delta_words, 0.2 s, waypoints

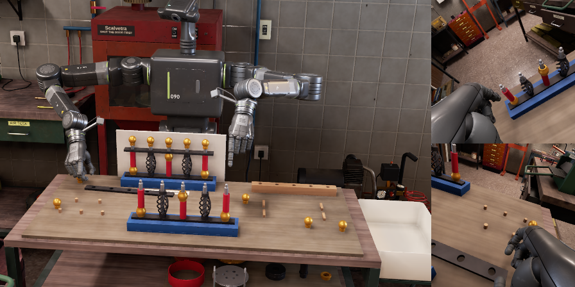R -424 824 1796, 37 92 -9, -15 -4 -99, 22, tips 16 21 106, 17 73 108, 6 44 74, -10 40 66, -21 39 60. L 67 662 1638, -14 99 1, 7 0 100, 71, tips 15 13 123, 15 -104 124, 6 -43 75, -10 -40 66, -21 -39 59. Base. Camera 1755, 1 35 94, 100 -3 0

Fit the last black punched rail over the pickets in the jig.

R down 4 open 1t500500500i500500500m500500499r500500500l501500500 L right 0t500499501i500499499m500500500r500500500l500500500 B500500500
